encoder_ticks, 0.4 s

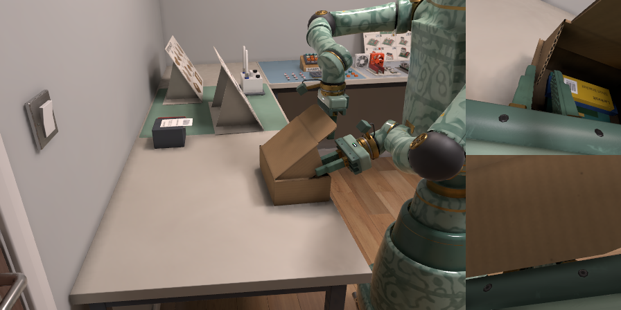R joints 92 13 -101 105 111 -95 115, 381 2 933, 0 0 -100, 14 -99 0, 22. L joints 57 34 -107 123 20 -130 160, 433 151 897, 93 16 -33, 20 -98 10, 22. Torso joints 348. Base. Camera 607 1050 1370, 5 -90 -43, -100 -4 -4
3093,2191,897,3246,3311,961,3355,22,2692,2439,825,3442,2272,572,3871,22,348,0,0,2048

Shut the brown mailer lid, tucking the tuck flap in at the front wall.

3092,2190,897,3243,3312,961,3354,22,2551,2510,921,3546,2167,561,3771,22,348,0,0,2048
